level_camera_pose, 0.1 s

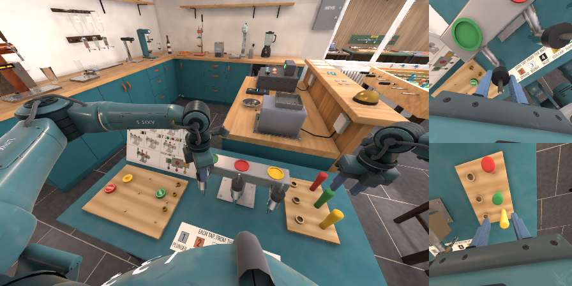R 413 405 254, 0 100 0, 96 0 -29, 46. L -43 378 296, -1 100 0, 35 0 -94, 36. Base. Head 11 40. Camera 591, 0 64 77, 100 0 0
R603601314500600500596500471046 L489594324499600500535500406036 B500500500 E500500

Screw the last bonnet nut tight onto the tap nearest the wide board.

L489594324500600499533499405000
